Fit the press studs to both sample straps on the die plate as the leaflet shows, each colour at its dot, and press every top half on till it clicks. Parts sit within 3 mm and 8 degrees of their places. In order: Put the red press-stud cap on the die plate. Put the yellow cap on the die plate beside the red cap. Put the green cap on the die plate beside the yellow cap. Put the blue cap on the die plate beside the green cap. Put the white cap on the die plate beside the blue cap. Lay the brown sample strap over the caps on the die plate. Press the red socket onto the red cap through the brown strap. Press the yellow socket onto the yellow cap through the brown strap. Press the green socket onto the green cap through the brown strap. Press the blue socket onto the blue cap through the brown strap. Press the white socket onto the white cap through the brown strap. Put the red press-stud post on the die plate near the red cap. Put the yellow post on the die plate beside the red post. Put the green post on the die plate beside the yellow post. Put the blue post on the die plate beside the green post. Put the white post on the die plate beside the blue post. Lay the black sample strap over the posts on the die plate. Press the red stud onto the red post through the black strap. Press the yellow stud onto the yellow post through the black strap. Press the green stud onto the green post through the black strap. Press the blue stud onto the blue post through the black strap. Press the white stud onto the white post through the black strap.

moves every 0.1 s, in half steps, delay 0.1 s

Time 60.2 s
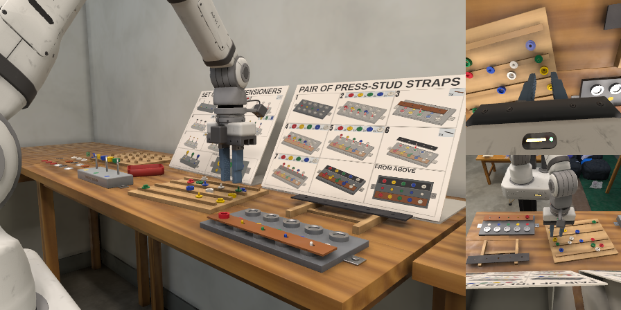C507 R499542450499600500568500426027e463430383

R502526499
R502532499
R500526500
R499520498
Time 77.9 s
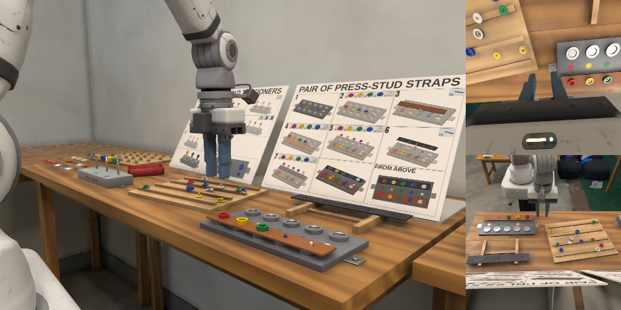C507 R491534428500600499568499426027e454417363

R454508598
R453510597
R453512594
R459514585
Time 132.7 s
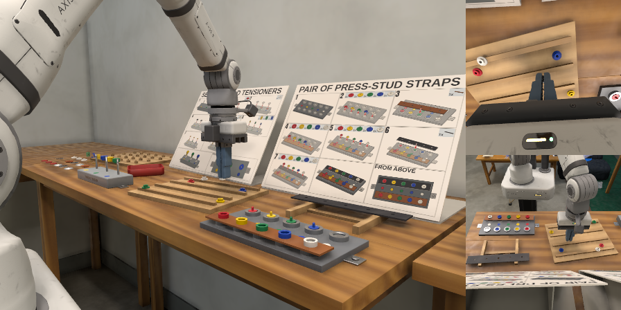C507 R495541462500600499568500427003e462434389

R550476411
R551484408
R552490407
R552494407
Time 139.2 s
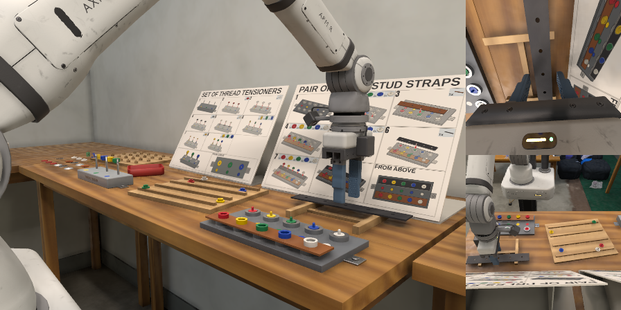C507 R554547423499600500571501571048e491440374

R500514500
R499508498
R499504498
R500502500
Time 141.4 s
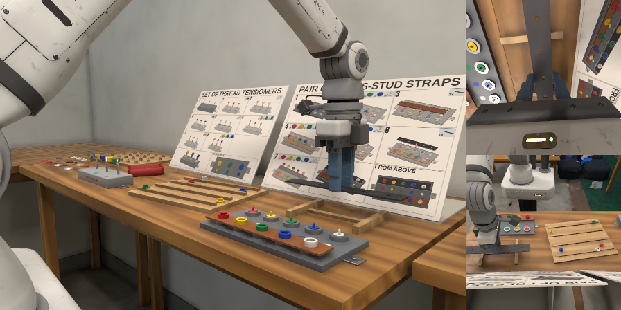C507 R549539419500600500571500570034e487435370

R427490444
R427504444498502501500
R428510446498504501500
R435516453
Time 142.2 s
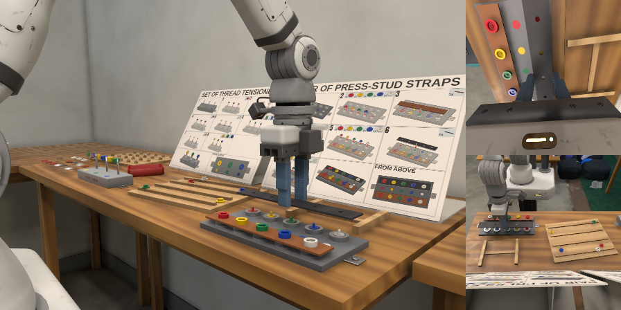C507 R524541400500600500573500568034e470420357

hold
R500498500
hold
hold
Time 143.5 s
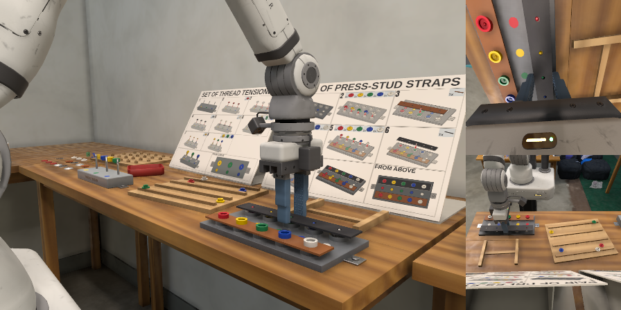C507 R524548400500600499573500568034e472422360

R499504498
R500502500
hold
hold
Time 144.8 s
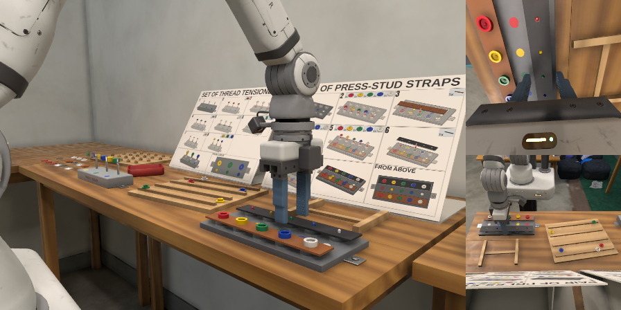C507 R524547400500600500574501568047e472422359

R473456546500520500500
R461462569500528500500
R450472586500534500500
R448480593500540500500
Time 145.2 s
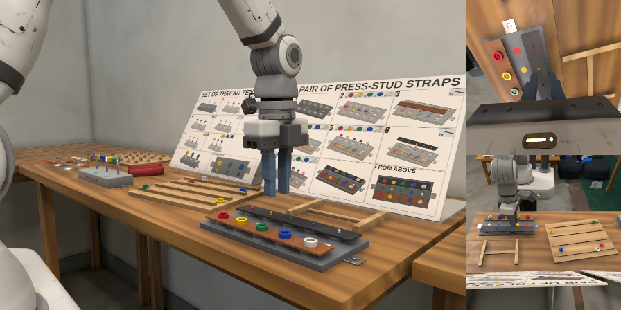C507 R517538411500600499584500554018e467420360

R448488593501542502500
R448492593501544502500
R446496594500544500500
R446496594500544500500
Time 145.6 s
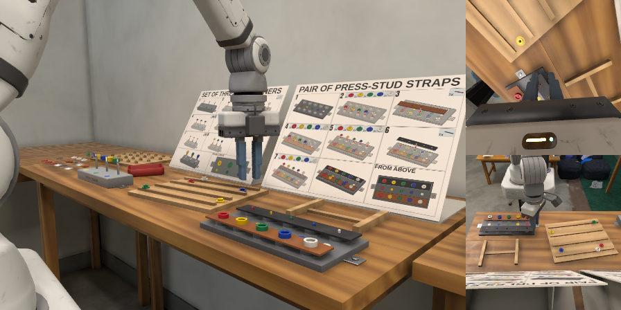C507 R506536431500600499596500526018e463422368

R446500594503544500500
R448500593503544500500
R448502593500544500500
R448504593500544500500
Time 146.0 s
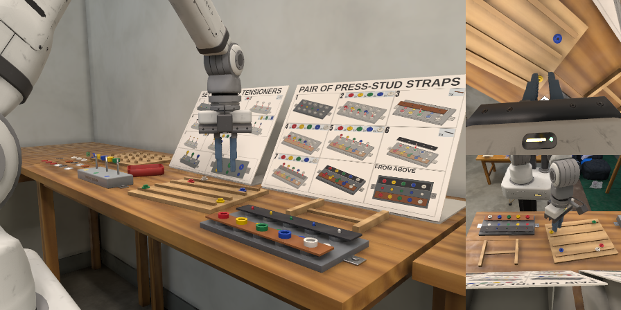C507 R495536451500600499600500494018e460426379

R448506593501544502500
R448506593503542500500
R448510593502542499500
R448512593500544500500
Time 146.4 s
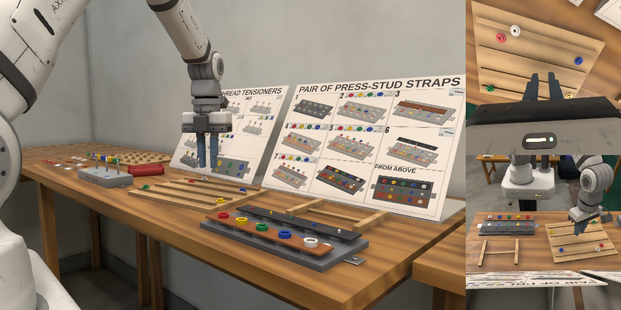C507 R483537470500600499593500464018e457434391

R450512586501542502500
R458514573501536502500
R467514555502528499500
R478514538502522499500
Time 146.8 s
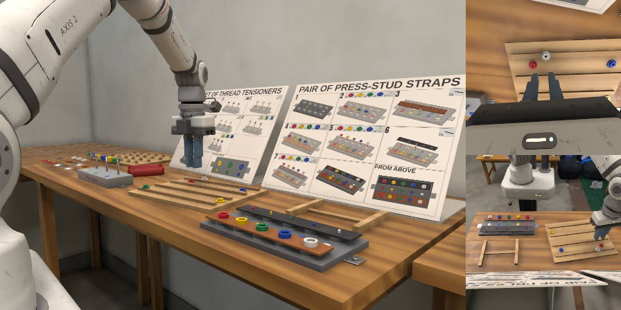C507 R474540487500600499579500439018e453444403

R488510521501514502500
hold
hold
hold
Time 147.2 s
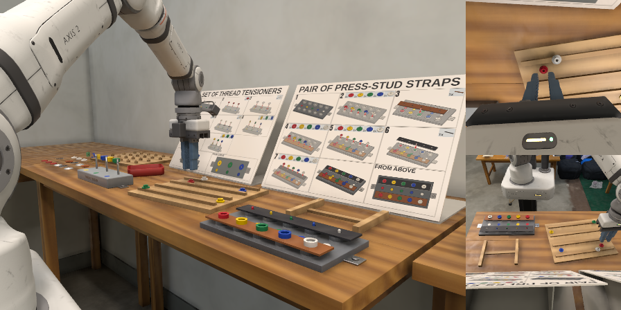C507 R471542491499600499574500432018e452449407

R500512500
R503526500
R502532499
R500528500
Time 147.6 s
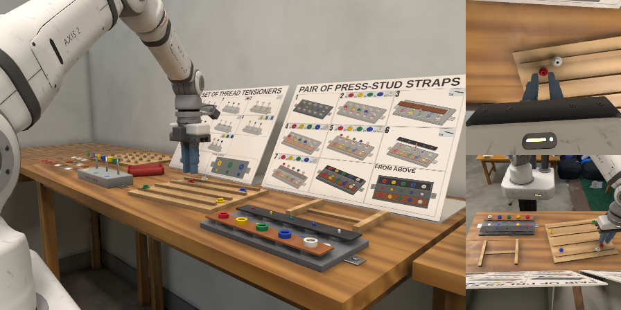C507 R472545491499600499574500433018e452450408

R500520500
R500514500
R500508500
R499504498
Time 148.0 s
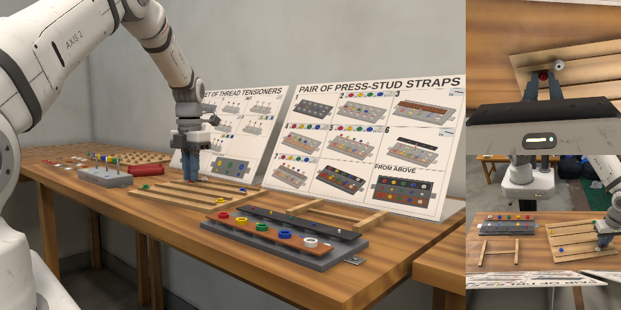C507 R472549491499600499574500433018e453452409

hold
R500500500
R500500500500500500483
R500500500
hold
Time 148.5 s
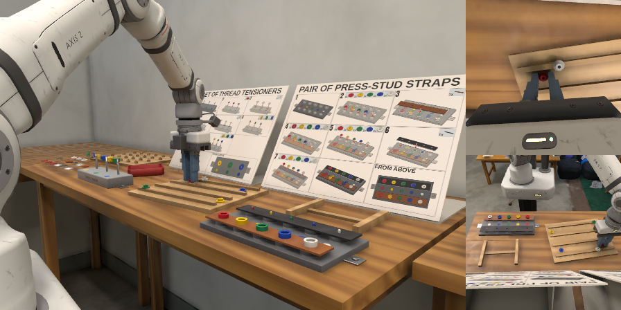C507 R472550491499600499574500433018e453452409

hold
hold
hold
R500488500
R500476497
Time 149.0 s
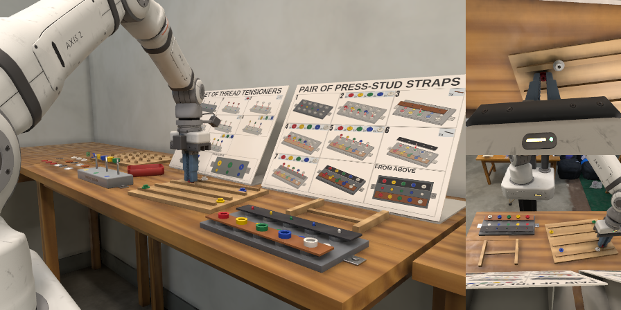C507 R472550491499600499574500433010e453452409

R507460485
R516452467500502500500
R529452441
R539460416500504500500
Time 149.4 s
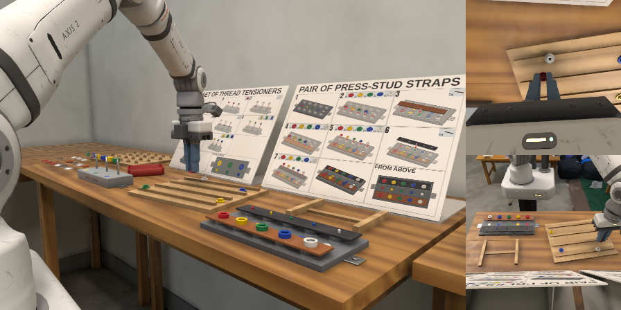C507 R474541487499600500573500432010e453447405

R545470405
R547478403499502498500
R547486403499502498500
R546490402497504500500
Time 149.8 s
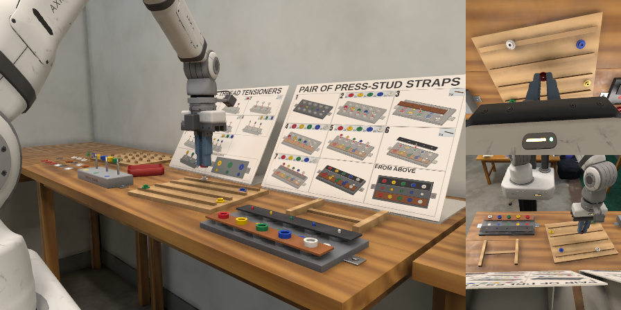C507 R483535467500600500572500431010e455434391

R548494401498504501500
R549498402
R548500401500502500500
R546502402499504498500
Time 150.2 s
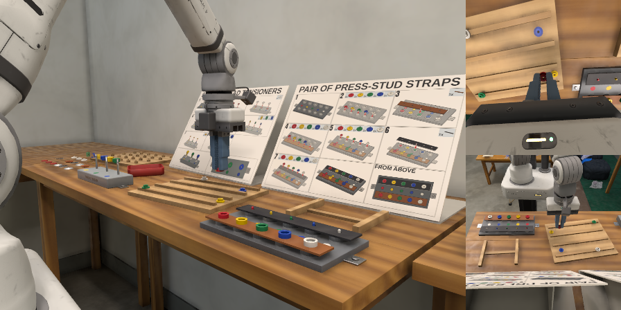C507 R494535446499600500571501429010e458425378

R546504402499504498500
R545508405
R541510415500502500500
R534512430500504500500
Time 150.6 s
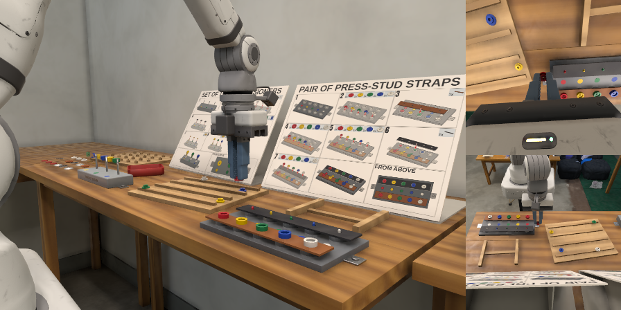C507 R503536426499600500569501428010e460420367

R524514451
R515514470497502500500
R507508485
hold
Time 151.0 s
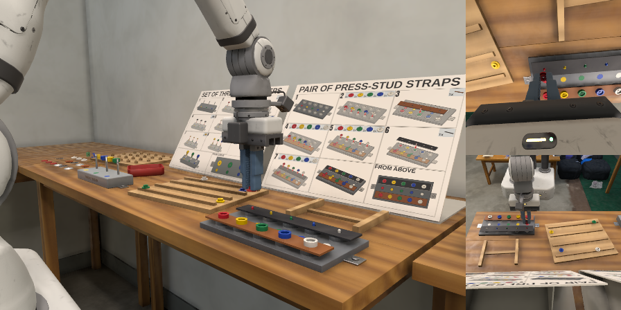C507 R508539417499600500568500426010e462419362

R500500500
hold
R500502500
R500512500
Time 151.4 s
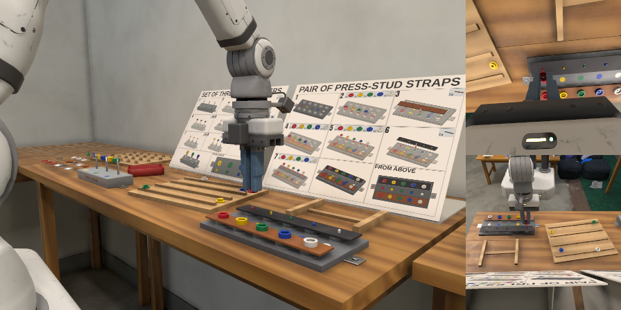C507 R508539416500600499568500426010e462419362

R498524501
R498530501
R500526500
R500520500
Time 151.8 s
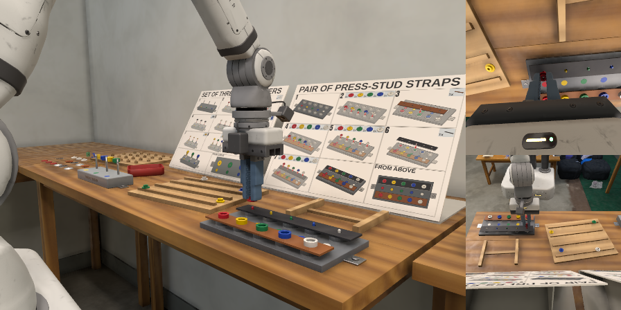C507 R508544416499600499568500426010e464421364

R500516500
R500514500
R500516500
R500520500
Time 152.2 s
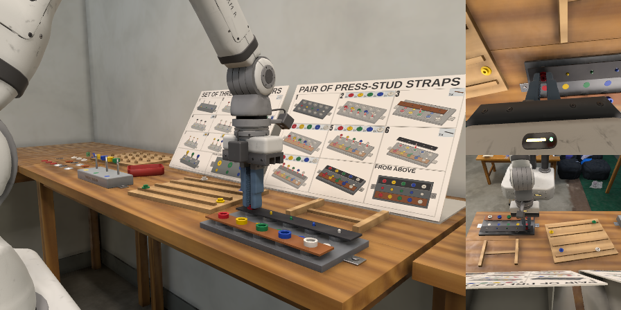C507 R508547416500600499568500426010e465422366

R500528500
R500532500
R500532500
R500534500
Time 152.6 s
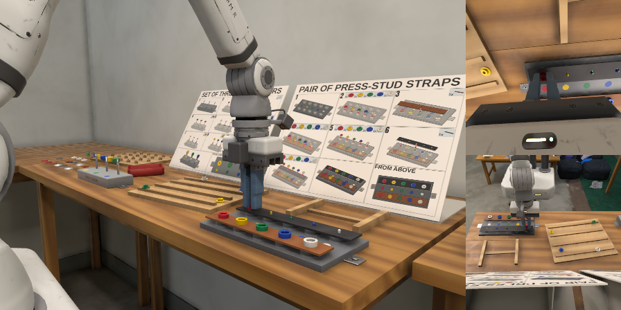C507 R508547417500600500568500426010e466422367

R500532500
R500520500
R499510498
R499502498
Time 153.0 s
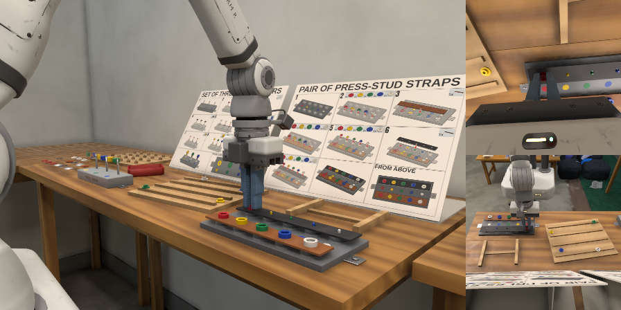C507 R508547417500600500568500426010e466422367

R499496498
R499494498
hold
hold
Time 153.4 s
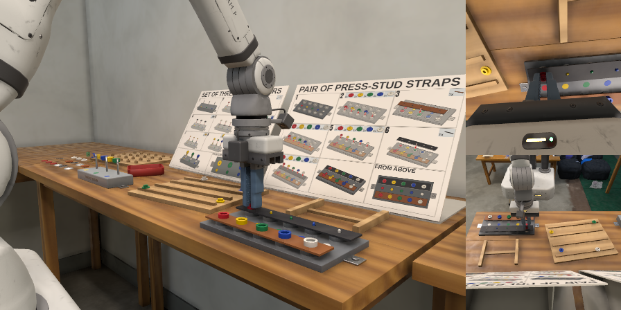C507 R508546416500600499568500426010e465422366

hold
hold
hold
R501502502
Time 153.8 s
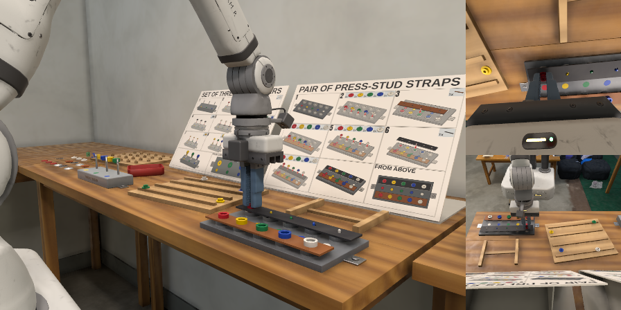C507 R508546416500600499568500426010e465422366

R500506500500500500510
R500504500500500500509
hold
hold
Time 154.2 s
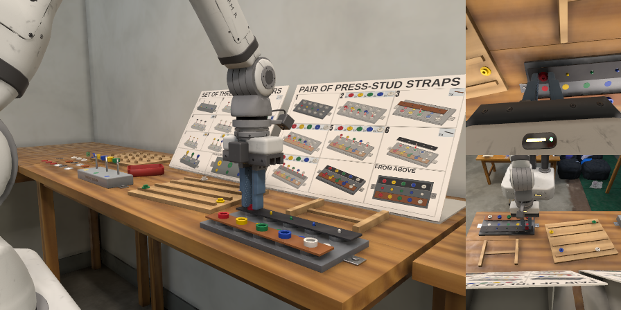C507 R508547416500600499568500426020e466422366

hold
R500492500
R498480501
R495464506
R487454516500500500497
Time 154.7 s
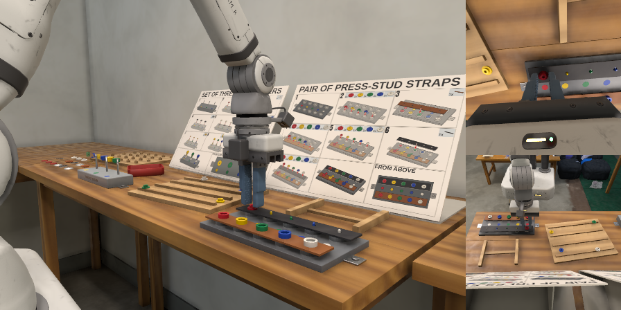C507 R508545417500600499568500426019e465421366

R473458538
R461470559
R454488571
R453502572
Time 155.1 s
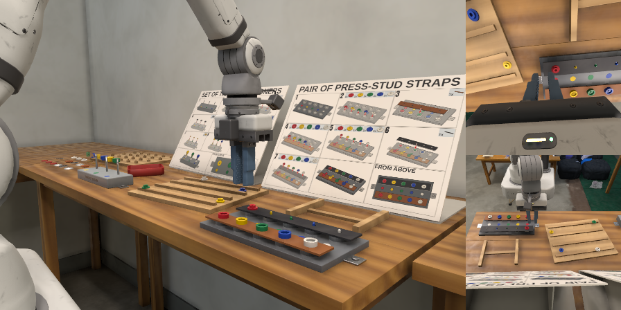C507 R503537424500600499567500426016e460420365

R459514563
R465520551
R477520533
R488518518
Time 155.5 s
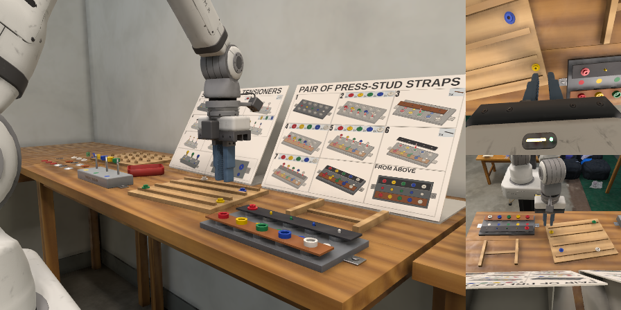C507 R494539437500600499567499426016e458423373

R496512508
hold
hold
hold
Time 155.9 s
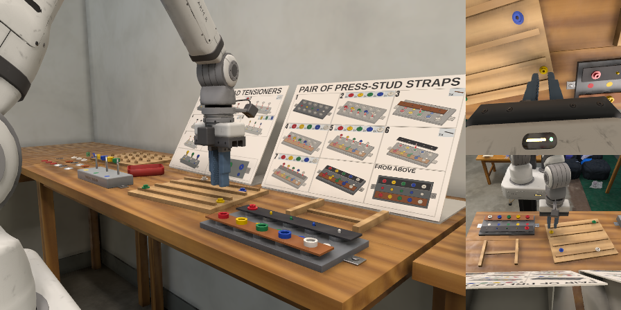C507 R493542440500600499568500426016e459424376

hold
R500512497
R500526497
R500532500
R500528500
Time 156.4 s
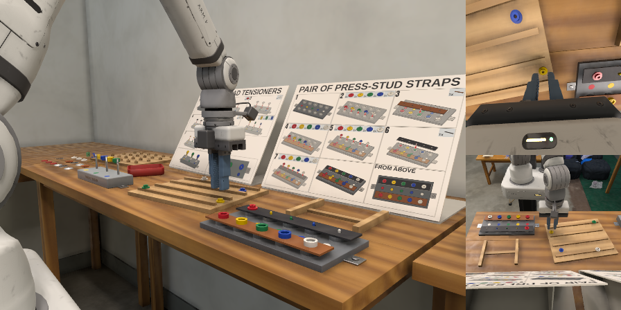C507 R493544440500600499568500426016e459425377

R500520500
R500514500
R500508500
R500504500
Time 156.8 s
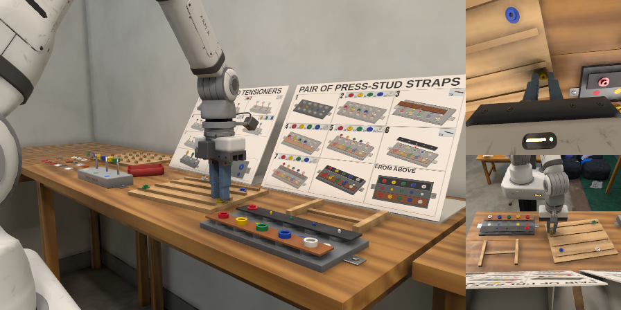C507 R493549440500600499568500426016e461427379

hold
R500500500500500500484
hold
hold
hold
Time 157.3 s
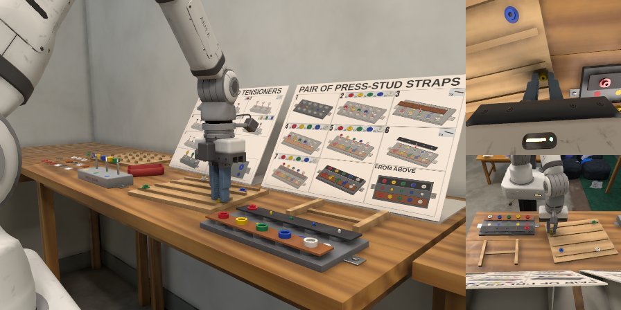C507 R493549440500600499568500426016e461427379

hold
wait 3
R500490500
R499478498
R504462492
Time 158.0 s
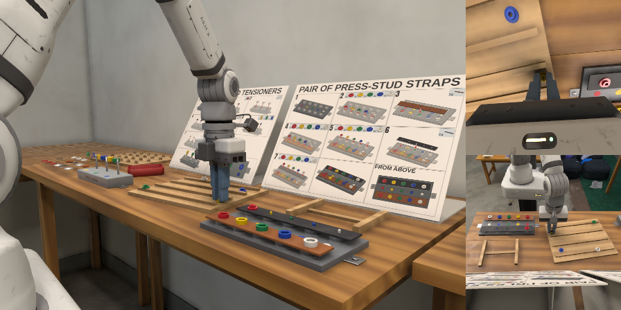C507 R493549440500600499568500426010e461427379

R510450483
R526446464
R540452445
R549466431
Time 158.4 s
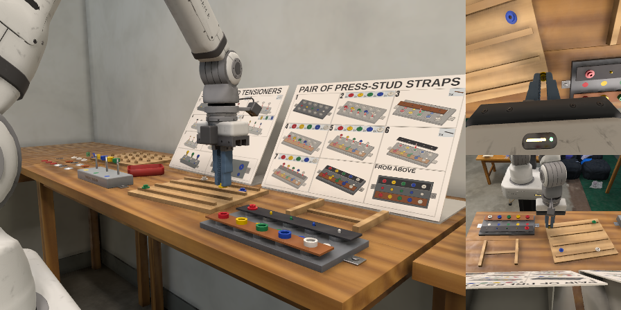C507 R495539436500600499568500426010e459423373

R555480425
R556494424
R555502425
R549510434
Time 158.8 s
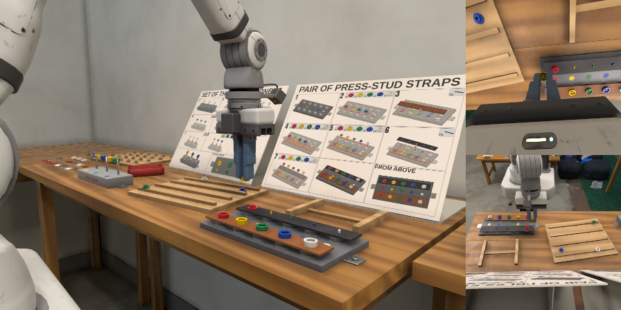C507 R507534421499600500568500426010e461419363

R540514445
R526518464
R515516480
R506510491
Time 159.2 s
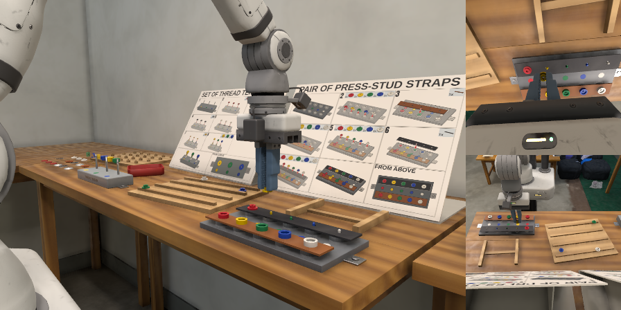C507 R515537409499600500567500426010e464419359

hold
hold
hold
R500512500
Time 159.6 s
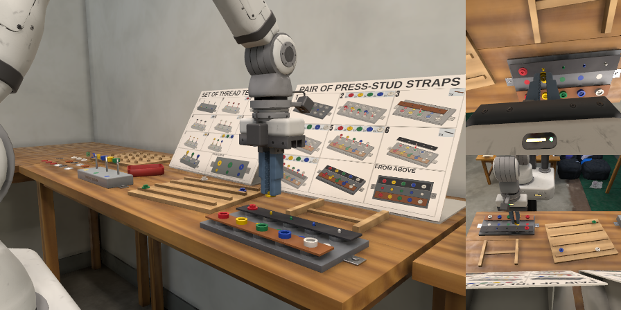C507 R516539408499600499568500426010e465419359

R500526500
R500532500
R500526500
R500518500
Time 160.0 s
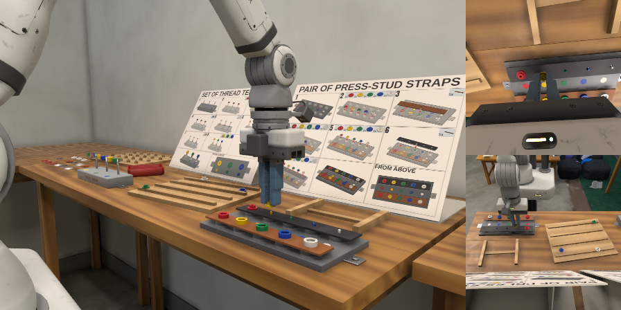C507 R516544408499600499568500426010e467420361

R500514500
R500514500
R500516500
R500520500
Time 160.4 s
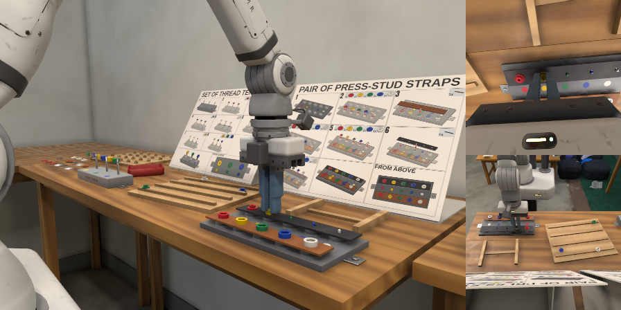C507 R516546408500600499568500426010e469422363

R500528500
R500530500
R500532500
R499532498
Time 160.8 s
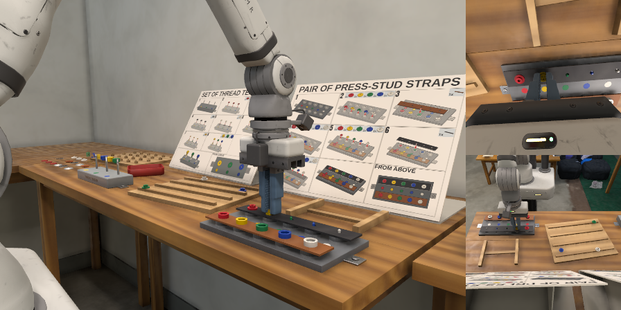C507 R516547408500600500568500426010e469422363

R499530498
R499520498
R499508498
R499500498
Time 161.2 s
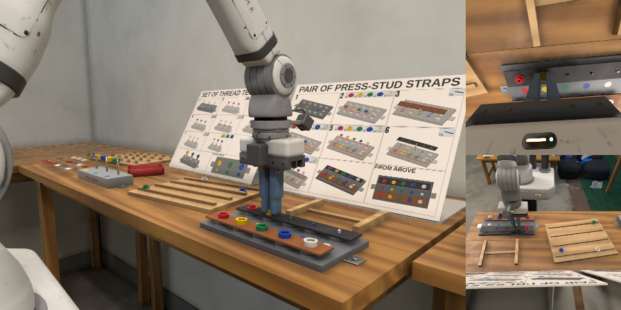C507 R516547408500600500568500426010e469422363

R499496498
R499494498
hold
hold
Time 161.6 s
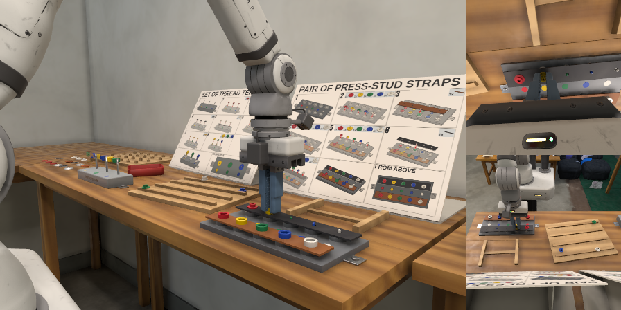C507 R516546408499600499568500426010e469422362

hold
hold
R500502500
R500504500500500500510
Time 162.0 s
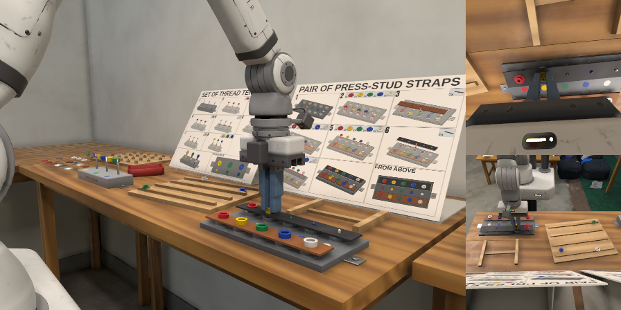C507 R516546408499600499568500426010e468422362

R500504500
hold
hold
R500498500
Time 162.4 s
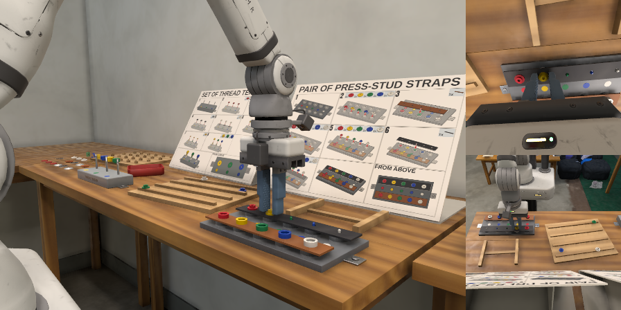C507 R516547408499600499568500426020e469422363

R500490500
R497478502502500499497
R486464512
R473454524500500500500
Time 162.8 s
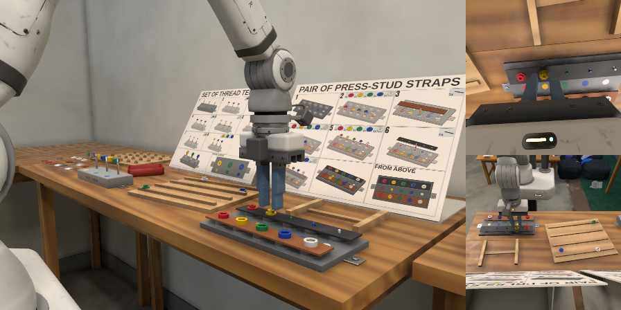C507 R516544409500600500567500426020e468421362

R451456542
R434466559
R423476568
R422484570
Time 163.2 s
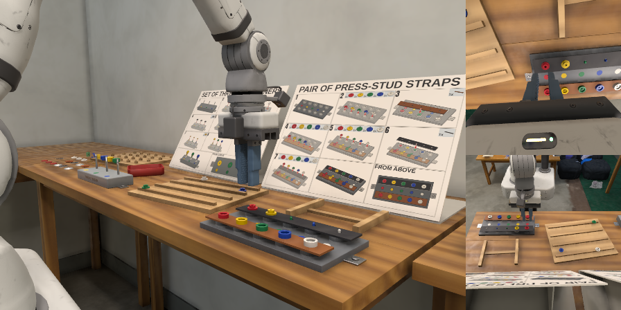C507 R504535418500600500568500426017e460418361

R421492568
R421496568
R420498571
R420500571
